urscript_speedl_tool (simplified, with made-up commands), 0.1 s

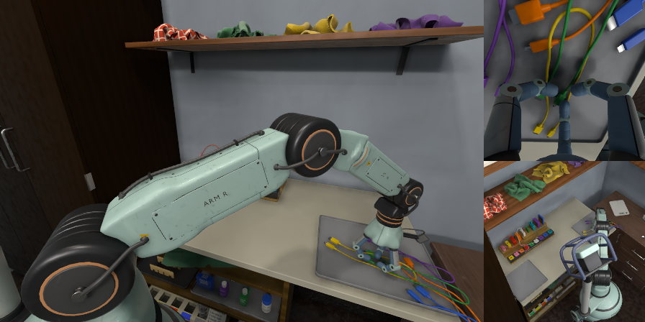R 397 537 481, -1 100 0, -74 -1 -67, 23, tips 0 -19 132, 17 10 133, -17 10 132. Base. Camera 551, 0 40 92, 100 0 0

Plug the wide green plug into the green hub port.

speedl(in_tool([0.000, -0.042, 0.002, 0.00, 0.00, 0.00]), a=5)
rq_move(214)
set_thumb([0.000, 0.000, 0.000])
set_index([0.000, 0.000, 0.000])
set_middle([0.000, 0.000, 0.000])
set_base([0.000, 0.000, 0.00])
